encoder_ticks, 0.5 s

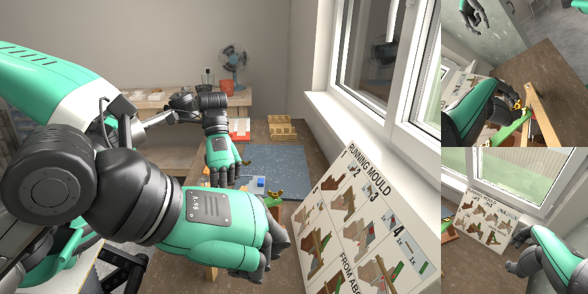R joints 118 90 -64 109 -76 82 -150, 450 -350 1168, 12 34 -93, 99 0 13, 36, tips 15 21 124, 24 72 125, 6 72 126, -10 41 66, -22 39 60. L joints 113 36 -77 109 109 -68 -6, 423 -33 1047, 0 0 -100, -16 99 0, 10, tips 16 -32 125, 24 -57 126, 7 -57 125, -10 -42 58, -22 -41 52. Torso joints 183. Base. Camera 437 -600 1413, 0 92 -40, 100 -2 -6
3391,3072,1325,3294,1186,2978,344,36,15,21,124,24,72,125,6,72,126,-10,41,66,-22,39,60,3334,2460,1167,3284,3285,1271,1982,10,16,-32,125,24,-57,126,7,-57,125,-10,-42,58,-22,-41,52,183,0,0,2048

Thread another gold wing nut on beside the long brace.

3393,3070,1328,3293,1187,2982,346,36,15,21,124,24,73,125,7,73,126,-10,41,67,-21,39,60,3313,2332,1139,3254,3256,1320,1969,0,16,-40,122,23,-53,124,6,-55,124,-11,-42,58,-21,-41,53,181,0,0,2048
